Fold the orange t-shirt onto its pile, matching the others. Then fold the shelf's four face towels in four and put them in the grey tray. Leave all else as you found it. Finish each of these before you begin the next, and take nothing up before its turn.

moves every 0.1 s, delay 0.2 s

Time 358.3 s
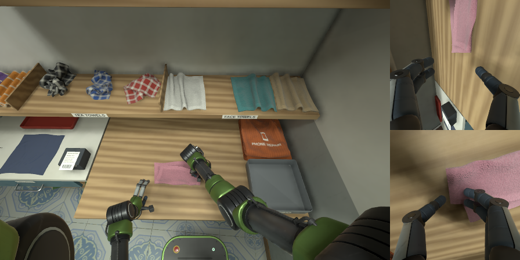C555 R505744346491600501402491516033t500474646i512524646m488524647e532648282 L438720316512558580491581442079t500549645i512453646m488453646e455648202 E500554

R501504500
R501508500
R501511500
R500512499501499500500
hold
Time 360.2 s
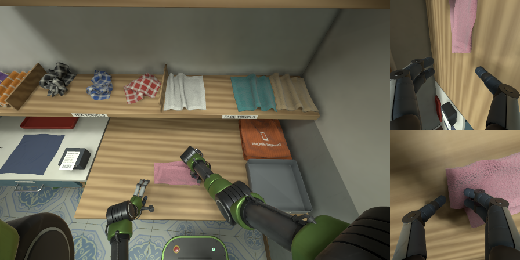C555 R505749346491600502402491515033t500474646i512524647m488524646e530646285 L438720316512558580491581442079t500549645i512453646m488453646e455648202 E500554

hold
R499500499t500505500i500494500m500496501
R497500499500501501500
R496500499500501502500t500506500i500494500m500495500
R496500499500501503500t500506500i500493500m500494500
R496501499500500504500t500506500i500494500m500494500
R497501499500500504500t500506500i500494500m500495500
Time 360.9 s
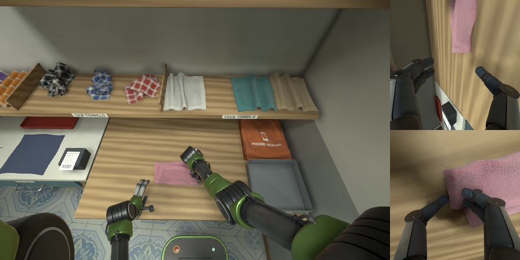C555 R504749346490599502402489515023t500480646i512520647m488520647e530646285 L438720316512558580491581442079t500549645i512453646m488453646e455648202 E500554

R497501499500500504500t500506500i500493500m500495500
R497501499501500505500t500506499i500493499m500495500
R498501499501500505500t500507499i500493499m500495500
R498501499501500505500t500503499i500498499m500495500
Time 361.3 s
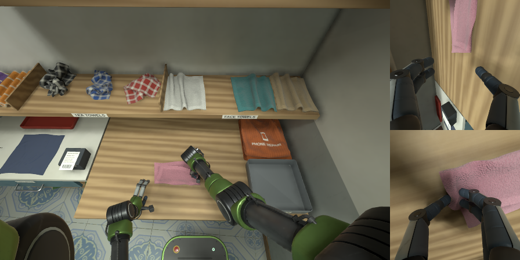C555 R503749347485599502402485516013t500484646i512515648m488514647e531647284 L438720316512558580491581442079t500549645i512453646m488453646e455648202 E500554

Ri500498499m500495500
Rt500501499m500495500
R500501499500500501500m500495500
Rm500494500
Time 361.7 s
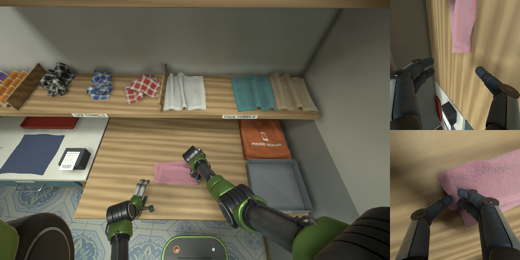C555 R502749347480598503403480515007t500486646i512512647m488509647e532648283 L438720316512558580491581442079t500549645i512453646m488453646e455648202 E500554

Rm500494500
Rt500507497i500495498m500495497
R502502498t500520490i500485494m500485492
Rt500530482i500476488m500477486
Rt500531480i500475487m500475485
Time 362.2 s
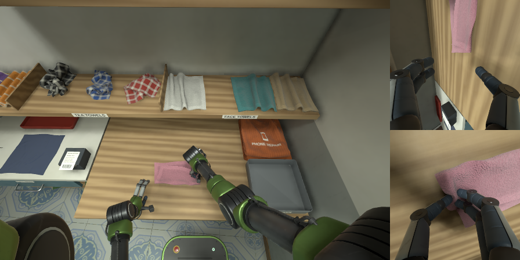C555 R502749347480598503403480515001t500489644i512509646m488505646e533648283 L438720316512558580491581442079t500549645i512453646m488453646e455648202 E500554

Ri500478488
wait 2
R500498500
R500494502
R498488504
R498484506
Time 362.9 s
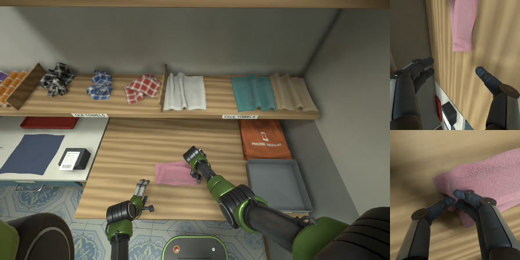C555 R502749347480598503403480515000t500492643i512506644m488505646e533648283 L438720316512558580491581442079t500549645i512453646m488453646e455648202 E500554

R497484506
R498486505
hold
hold
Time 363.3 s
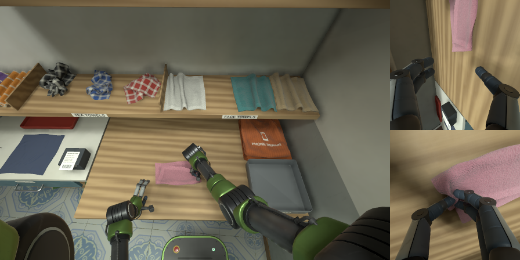C555 R501745349480598503403480515000t500492643i512506644m488505646e533648282 L438720316512558580491581442079t500549645i512453646m488453646e455648202 E500554

hold
hold
R499498502500499500500
R498497504500498500500
R497496508500497500500
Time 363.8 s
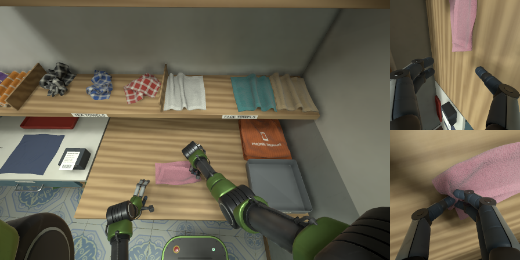C555 R501743349480598503403480515000t500492643i512506644m488505646e533648282 L438720316512558580491581442079t500549645i512453646m488453646e455648202 E500554

R496496511501496500500
R494496515501494500500
R493496518501493500500
R493497520500492500500
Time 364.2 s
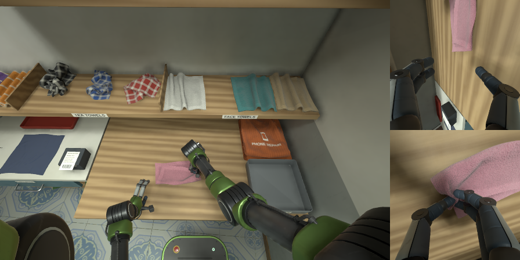C555 R500742352480598502403480512000t500492643i512506644m488505646e531646286 L438720316512558580491581442079t500549645i512453646m488453646e455648202 E500554

R494498520500492500500
R495500520500492500500t500528482
R496502519501492499500
R497502515501494500500e477453545
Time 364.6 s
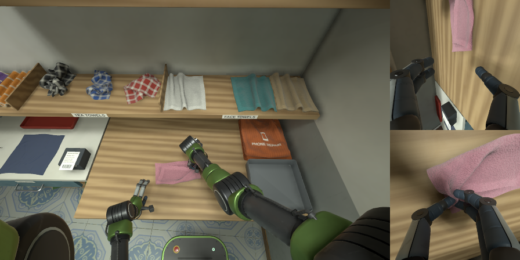C555 R497742359480598500402480504000t500492643i512506644m488505646e527639294 L438720316512558580491581442079t500549645i512453646m488453646e455648202 E500554

Re481460537
hold
hold
R501499498500500500500
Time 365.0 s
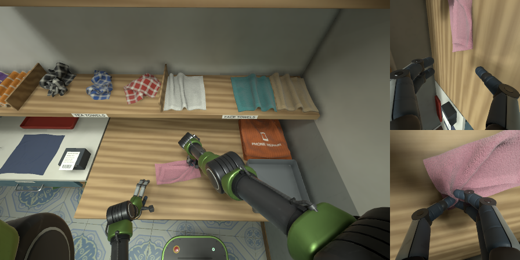C555 R496743363480598500402480497000t500492643i512506644m488505646e522629304 L438720316512558580491581442079t500549645i512453646m488453646e455648202 E500554

hold
hold
hold
hold
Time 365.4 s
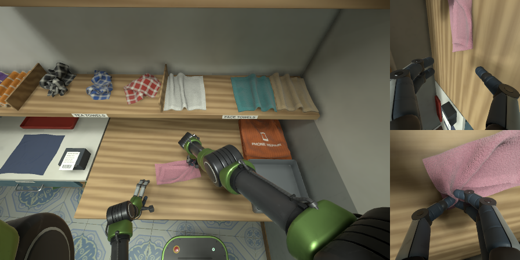C555 R496743363480598500402480497000t500492643i512506644m488505646e521627306 L438720316512558580491581442079t500549645i512453646m488453646e456648202 E500554

hold
Re497493506
Re494487512 L501501499
Re492484515 L501503499
Re494488513 L501504499
R501499500e496495507 L500504499
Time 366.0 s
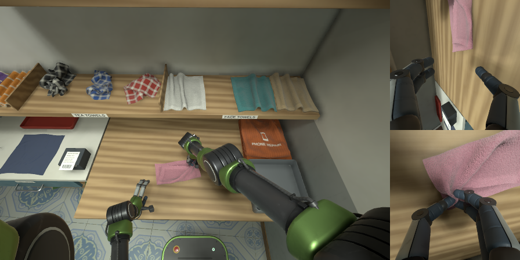C555 R496743363480598500402480497000t500492643i512506644m488505646e519623309 L438720316512558580491581442079t500549645i512453646m488453646e455648202 E500554

Re499499504
hold
hold
L501499499
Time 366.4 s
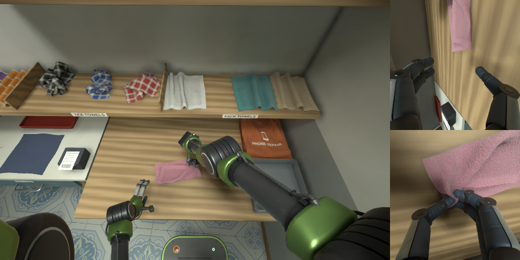C555 R496742363480598500402480497000t500492643i512506644m488505646e518620311 L438720316512558580491581442079t500549645i512453646m488453646e456648202 E500554

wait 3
R500500499e500504499 L501500499
R500502498e500506500 L501503499
R501504498e500507500 L501504499
R501503499e500506500 L500504499
